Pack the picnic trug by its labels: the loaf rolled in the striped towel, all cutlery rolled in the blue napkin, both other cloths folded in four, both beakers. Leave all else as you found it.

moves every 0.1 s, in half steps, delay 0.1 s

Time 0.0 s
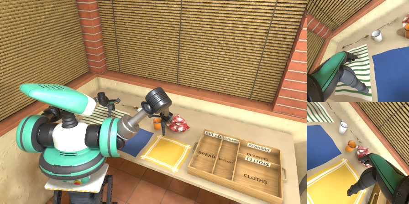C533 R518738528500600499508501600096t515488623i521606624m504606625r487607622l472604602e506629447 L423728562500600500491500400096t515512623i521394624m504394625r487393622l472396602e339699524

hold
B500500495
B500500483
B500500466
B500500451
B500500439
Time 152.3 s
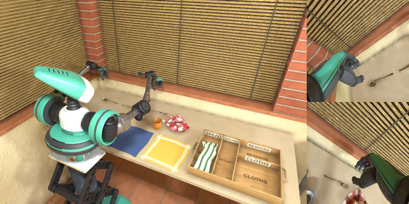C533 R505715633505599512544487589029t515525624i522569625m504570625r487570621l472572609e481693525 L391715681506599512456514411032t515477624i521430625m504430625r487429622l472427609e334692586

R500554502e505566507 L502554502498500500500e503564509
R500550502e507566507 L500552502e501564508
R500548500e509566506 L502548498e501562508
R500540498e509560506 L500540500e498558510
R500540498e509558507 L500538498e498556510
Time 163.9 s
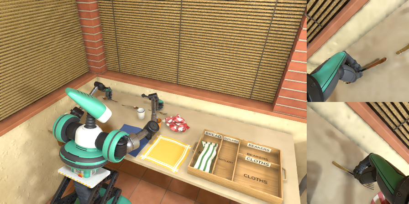C533 R507772640501600500542500591000t515541623i521550626m504552624r488551622l472553610e495742535 L393771688500600499455500411002t515464625i521448626m504446625r487443621l472450610e344752598

R500496500500500502500t501506498
Lt501495499i500501499m500502500l500497500
Rr500499500 Lt501494499
Rt500501500i500497499m500501500r500499500 Lt501492498i499502499m500502500
Rr500500499 Lt501491498i499503499m500502500
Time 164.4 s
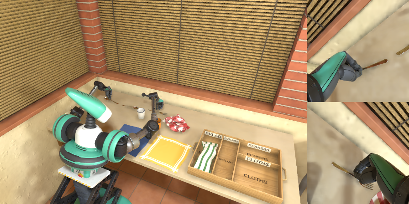C533 R507771640500600500542500591000t515541623i521551625m504550625r488550622l472553610e495742535 L393770688500600499455500411000t515460624i521451625m504448625r487443621l472448610e343752599

Rr500501500 Lt501490497m500502500
Rr500501500
Lt501495499i500502499
hold
Lt501496499i500501499
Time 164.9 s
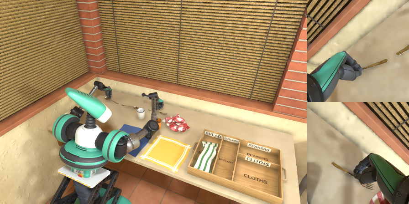C533 R507771640500600500542500591000t515540624i521551625m504551625r488551621l472553610e495742535 L393770688500600499455500411000t514459625i521450625m504449625r487443621l472447610e343752599

Lt501496499
Lt501496498
Li501500500
hold
Lt501495499
Rt500498500i500503501m500498499 Lt501495499
Rt500485503i500518504m501491488r501494494l502498498
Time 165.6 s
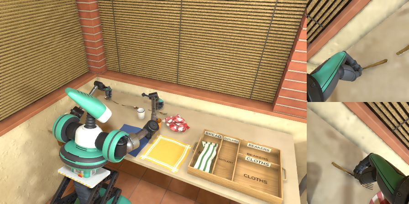C533 R507771640500600500542500591000t515540624i521551625m504551625r488551621l472553610e495742535 L393770688500600499455500411000t514460624i522451625m504449625r487443621l472447610e343752598

Rt500469504i499539503m502487470r503484476l507488488 Lt501496499
Rt501458501i496543499m502492461r503486457l510482469 Lt501497499i500499500
Rt501466497i496535495m501502465r501496456l506490458
Rt500476495i495520495l500498467
Rt500488497
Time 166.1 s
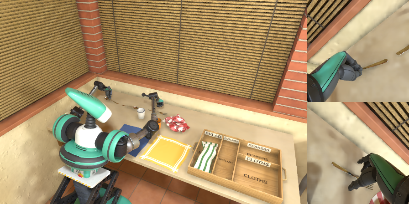C533 R507771640500600500542500591058t515496625i517598626m506541579r491536572l480536572e495742535 L393770688500600499455500411000t514460624i522451625m504450625r487443621l472447610e343752599

Rm500501497l499502493 Lt501496499
Ri500502499r500501499
Rl500501497
Rr500501499
Rt500502501i500498501r500501498
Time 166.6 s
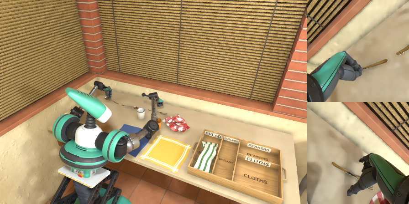C533 R507771640500600500542500591070t515488623i515602625m506544574r490539568l479539560e495742535 L393770688500600499455500411000t514460624i522451625m504450625r487443621l472447610e343752599

Rt500508501i500493500
Rt500512501i500489500
Rt500514501i500489496
Ri500489489
Ri501488483
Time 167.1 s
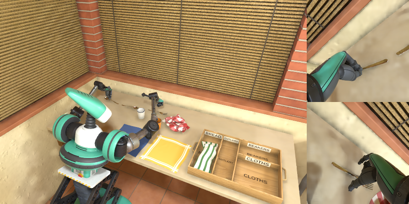C533 R507771640500600500542500591046t515504626i515586621m506544574r490540566l479539559e495742535 L393770688500600499455500411000t514460624i522451625m504450625r487443621l472447610e343752599

Rt500500497i501489486
Rt500504493i501490493
Rt501510486i501490499 Lt500497499
Rt500511484i501489500
Rt500510488i500495500
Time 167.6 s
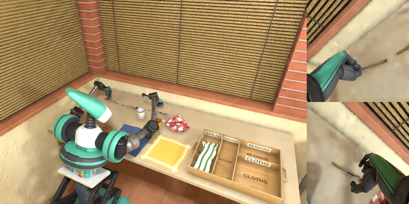C533 R507771640500600500542500591030t516512615i517570608m506544574r490540566l479539559e495742535 L393770688500600499455500411000t514460624i522451625m504450625r487443621l472447610e343752599

Rt500509494i500496500
Rt501509498 Lt501496498i500499500
hold
Rt500500499i500496498m500500499r500501499l500500499
Rt500499500i500500499m500500501r500501500l500500501 Lt501495499
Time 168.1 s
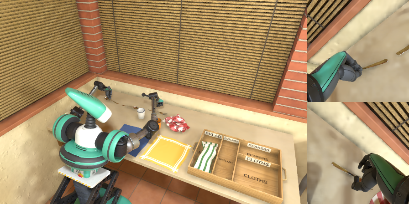C533 R507771640500600500542500591014t517524606i518563607m506543573r490540566l479539559e495742535 L393770688500600499455500411000t514460624i521451625m504450625r487443621l472447610e343752599

Rt501503500m500500501l500500501 Li500499500
Rr500500501
Rt501505500
Rt500501500i500498500m500500499l500500499 Lt501496498
Rt500502499i501496499m500500497r500500498l500500498
Rt500500499i500499500m500501500r500500499l501500500
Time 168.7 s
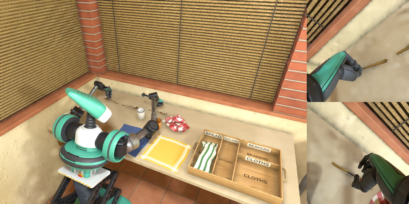C533 R507771640500600500542500591010t518528606i518564607m506543574r490541566l479539560e495742535 L393770688500600499455500411000t514460624i521451625m504450625r487443621l472447610e343752599

Rt500501500i500501500m500500501l500500501
Rr500500501l500500501 Lt500496499
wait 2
R500502498 L502498500500502500500t501497499i501498500
R500504498 L502498502500504500500t501499499i501493501m500498500r500501500l500498500
R503508496500502500500 L503498505500508500500t500505500i501491501m500494501r500499500l500495500
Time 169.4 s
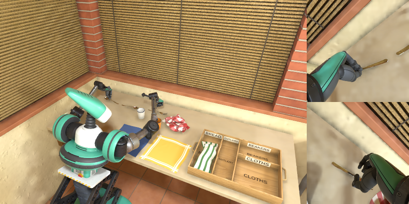C533 R507772640500600500542500591009t517529606i518564607m506543574r490540566l478539560e495742535 L393770688500600499454500411000t514460624i522451625m504450625r487443621l472447610e344752599

R503510496 L505498505500510500500t500503500i500492500m500496500r500502500
R503512496500502498500 L505498505500510500500t500507500i500490500m500492500r500496500l500495499
R500514498 L507498507502510500500t501502500i500495499m500497500r500499500l500497500
R500514498 L507498507502512500500t501506501i500492500m500493501r500494500l500493500
R500514500 L505500507500512500500t501504501i500496500m500496501
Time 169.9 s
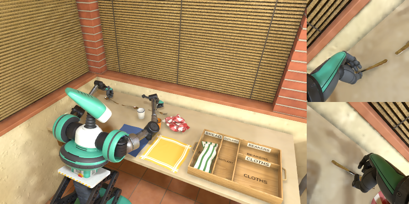C533 R508775639501600500544500590009t517529606i518564607m506543574r490540566l478539560e496744534 L395770690500600500447500415010t514466624i522441626m504442625r487441621l472440609e346750599

R500514500 L505502507500510500500t500508501i500492500m500492500r500491500l500492500
R500516500 L503506507502508500500t500502500i500498500m500498500r500498500l500498500
R500514498 L502516502502506500500t500505500i499495500m500495500r500495500l500494500
R500512498 L500522500
R500510500 L500524500
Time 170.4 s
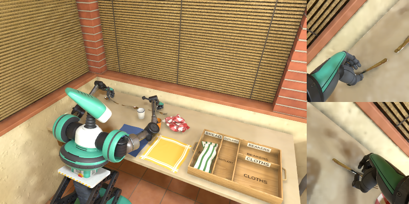C533 R508779639500600500544500590009t517529606i518564607m506543574r490540566l478539560e496746533 L396773691500600500440500420026t514473624i521432626m504433626r487433621l472430609e348749600

R500510500 L500522500
R500508500 L500516500
L500510498
L500504498
R498500498
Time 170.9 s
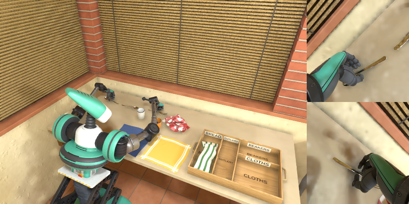C533 R508781639500600500544500590009t517529606i518564607m506543574r490540566l478539560e496747533 L396777691500600500440500420028t514475624i521431626m504432626r487431621l472429609e348751599

hold
hold
hold
R500498500
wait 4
R500500500
R500502500 L500502500
hold
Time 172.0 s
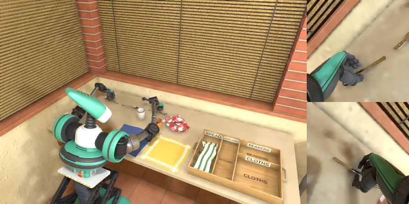C533 R508781639500600500544500590009t517529606i518564607m506543574r490540566l478539560e496747533 L396777691500600500440500420028t514475624i521431626m504432626r487431621l472429609e347751599

R500502498 L500502498
R500502498 L498502498
L498502500
R500502500
L500500500
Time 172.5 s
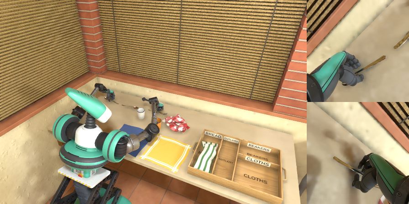C533 R508782639500600500544500590009t517529606i518564607m506543574r490540566l478539560e496747533 L396778691500600500440500420028t514475624i521431626m504432626r487431621l472429609e347751599

R500502500 L500502498
L500502498
R498502500 L500502500t501500500
hold
Li500501500
hold
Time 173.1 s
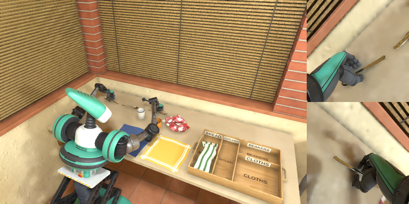C533 R508783639500600500544500590009t517529606i518564607m506543574r490540566l478539560e496748533 L396778691500600500440500420028t514475624i521431626m504432626r487431621l472429609e347751599

hold
Lt501500500
R500500500 Li500500499
hold
R500502500
R500502500
R500502500 Li500500501
Lt502500500
R500504500i500501501 Lm500499499
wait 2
Rt500500501i499501501
Li500500499
Lt500499500
Rt500505500i500496500 L500502500t499495500i500506500m500504501r500505500l500505500
R502502500 Li500503500
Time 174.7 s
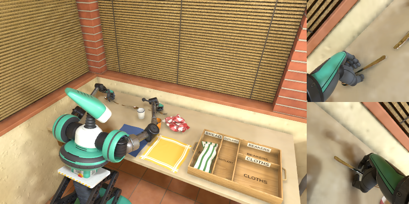C533 R508783639500600500543499590009t517530606i518564607m506543574r490540566l478539560e496748533 L396778691500600500440500420028t516474624i521432625m504431625r487432621l472429609e347752599

Ri500495500 Li500504500m500504500l501505500
R500502500i500496500 Lt499495500i500505500m500506500r500505500l501506500
Rt500501500i500496500 Lt500495500i500504500l500506500
Rt500501500i500496500 Lt500494500i500504500m500505500r500505500l500505500
Rt500502500i500496500 Lt500493500i500505500m500506500r500505500l500506500
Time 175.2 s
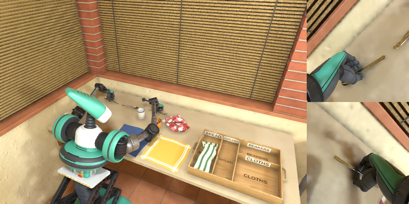C533 R508783639500600500544500590000t517535606i518557607m506543574r490540566l478539560e496748533 L396778691500600500440500420015t515470625i521440625m504440626r487440621l472439609e347751599

Rt500503500i500496500 L500502502t500493499m500506499r500505500l500506500
Rt500503500i500498500 Lt500492499i500505500m500506500r500505500l500506500
Rt500500499 Lt500493499i500505500m500505500r500505500l500504500
Rt501502498i501497498m500500497r500500497l501500497 L502500500t500494500i500505500m500504500r500505500
Lt500497499i500501499m500500499r500505500l500503500
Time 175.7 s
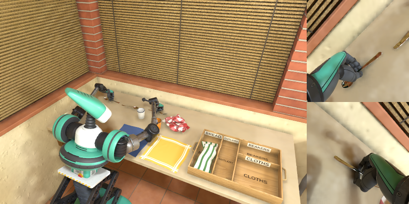C533 R508783639500600500544500590000t517536606i519556608m506543574r490540566l478539560e496748533 L395778691500600500440500420002t515463625i521445626m504448626r487447622l472446610e347751599

Rt501504499i501496499m500500497 L500502500t501493497i500503498m500500499r501501499
Rt500503499m500500497r500500497l500500498 Lt501492497r501502499
Rm500500497l500500498 Lt501491497i500505499m500502500l500502500
Rt500504499m500500497r500500497l500500498 Lt500493498i500506499r500501500
Rm500500497r500500497l500501498
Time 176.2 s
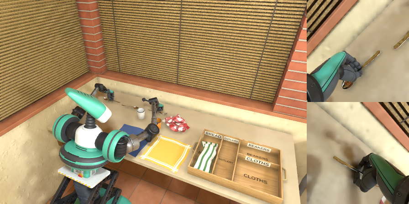C533 R508783639500600500544500590000t518536606i519555607m506543569r491540561l479539555e496748533 L396778691500600500440500420000t516461624i521446626m504449625r488449622l472450610e347752599

hold
Rm500500497r499501498l500501498 Lt500495499i499503499
hold
Ll501501500
Rm500501499r500501499l500501499 Li500504498
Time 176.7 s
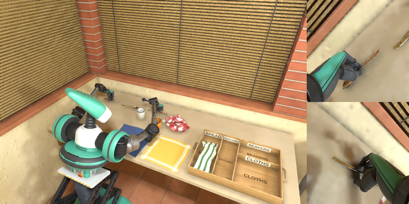C533 R508783639500600500544500590000t517537606i519555608m506543565r490541558l478541553e496748533 L396778691500600500440500420000t515458624i521448626m504449625r487449622l472450610e347752599

Lt501495498m500501499
R500500500 L500498500
R500496500 L500494500m500501500
R500490500 L500488500
R500484500 L500484500t500497499i500503499
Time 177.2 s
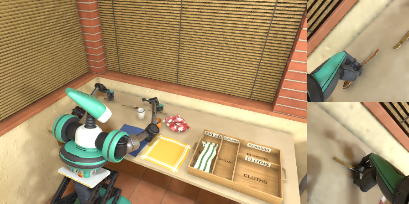C533 R508783639500600500544500590000t517537606i519555608m506544564r490542557l478542552e496748533 L396778691500600500440500420000t515458623i521448625m504450625r487449622l473451610e347752599

R498480500 L500482500
R498482498 L500482498
R500484498 L500484498t500498500
R500484500 L500484500
R500484500 L500484500
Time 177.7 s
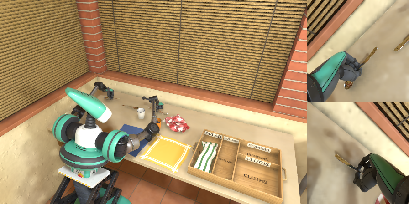C533 R508778639500600500544500590000t517537606i519555608m506544564r490542557l478542552e496746533 L396773691500600500440500420000t515459624i522448625m504450625r487449622l473451610e348749600

R498486500 L500486500
hold
R500496500
Lt500496499
hold
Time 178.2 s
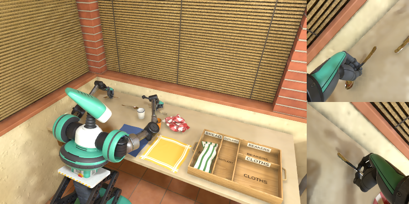C533 R508777639500600500544500590000t517537606i519555608m506544564r490542557l478542552e496745534 L396772691500600500440500420000t515459624i522448625m504450625r487449622l473451610e348748600

hold
R498492498 L498492498
R498486498 L499486496500502500500
R498478498 L499480496
R498474498 L499476494502504502500
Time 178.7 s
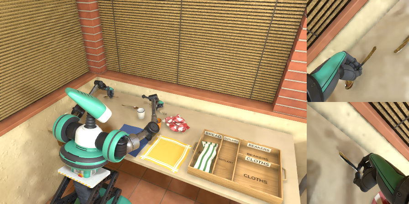C533 R508774639500600500544500590000t517537606i519555608m506544564r490542557l478542552e496744534 L396769691500600500440500420000t515458624i522448625m504450625r487449622l473451610e348748600

R498468498 L499472494502504502500
R499466496 L499470492502506502500
R497466493500502502500i500497499 L500472490502506502500
R495468491i500499500m500500502r500500501l501499501 L500474486502506502500
R496470487m500500503r500500502l501499502 L501476484502504502500
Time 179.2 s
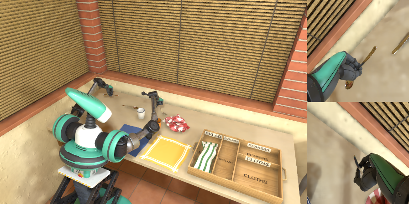C533 R507766638500600500544500590000t518539605i519552607m506544564r490542557l478541552e496741534 L395763688498600502436500423000t515458624i522448625m504450625r487449622l473451610e347746600

R494472485i500499500 L499476482502504502500
R493474481m500500502r500500502 L499480478502504502500
R493474479 L500482476502506502500
R492476476l500500501 L500482474502506502500
R492476476i500498499 L500482474502504502500
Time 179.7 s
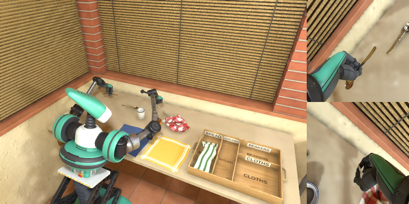C533 R505759633500600500545500590000t518539605i519552607m506544567r490542560l479541554e499740531 L396757683496600504432500426000t515458624i522448625m504450625r487449622l473451610e344747600

R490478476 L500482474502504502500
R490478476 L500484474502506502500
R490480476e515494484 L500484476502506502500
R491480478t500502500 L499484478502504502500
R493482481 L499486480502504502500
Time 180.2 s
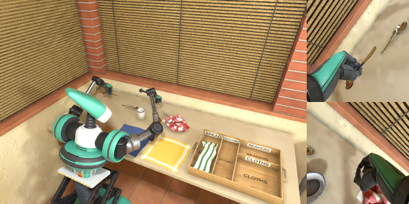C533 R503754627500600500545500590000t518539606i519551607m507544567r490542560l478541555e503740528 L396753677494600507429500429000t515458624i522448625m504450625r487449622l473451610e341749599

R493484483 L501488482
R496488487 L500492488
R497492491 L501492492500502500500
L501496494
hold
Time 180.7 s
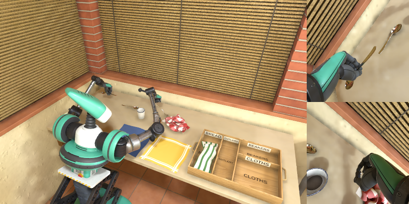C533 R502752625500600500545500590000t518540606i519552607m507544567r490542560l478541555e504739526 L396751674493600507428500430000t515458624i522448625m504450625r487449622l473451610e340750599

hold
hold
R498492498 L498492500
R498480498e492492501 L498480498e501482496
R498464498502498498500e482482501 L499464496502500500500e504464490
R499450496e476466498 L499450496e506448485
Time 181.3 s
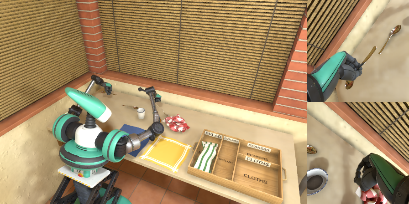C533 R502749625500600500544500590000t518540606i519552607m507544567r490542560l478541555e504739527 L396749674493600507428500431000t515458624i522448625m504450625r487449622l473451610e340748599

R499446494m500500501e474456498 L499444496e508442485
R500500498t500502499e499496496 L500500498e499496496
R500526502e512522500 Le495530505
Re512528504
hold
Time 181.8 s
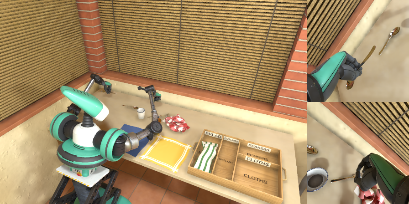C533 R501746624500600500544500590000t517540606i519552607m507544568r490542560l478541555e501736526 L396746673493599507428500431000t515458624i522448625m504450625r488449622l473451610e341743597

Ll500497500
Ll500500499
R498498498 L498504498l500496500
R502494502500500500500e494500501 Le499498496
R502484500e488494502 Le497490491
